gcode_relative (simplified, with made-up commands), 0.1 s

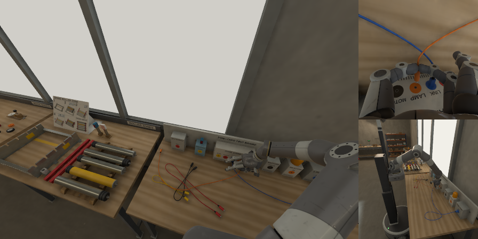R 592 -128 46, 5 29 -95, -4 96 29, 0, tips 0 -12 158, 30 93 176, 0 10 160, -30 94 176. Base. Camera 23 175 899, 75 17 -64, 22 -98 0

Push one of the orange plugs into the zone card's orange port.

G91 G1 X2.8 Y0.2 Z0.8
